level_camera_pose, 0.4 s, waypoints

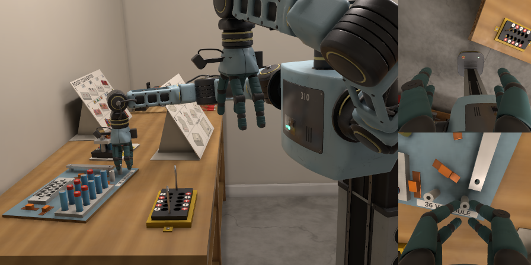R -280 487 1349, 0 100 0, -2 0 100, 12, tips 19 -14 131, 19 15 132, -19 14 131, -19 -14 131. L 70 203 822, 0 100 0, -26 0 97, 112, tips 19 66 131, 19 -66 131, -19 -66 131, -19 66 131. Base. Camera 1390, -1 28 96, 100 5 0
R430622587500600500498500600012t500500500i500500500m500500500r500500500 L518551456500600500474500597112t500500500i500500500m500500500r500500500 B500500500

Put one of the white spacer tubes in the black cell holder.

R430619587500600500498500600000t500511496i500483492m500485494r500515494 L517551456500600500474500597112
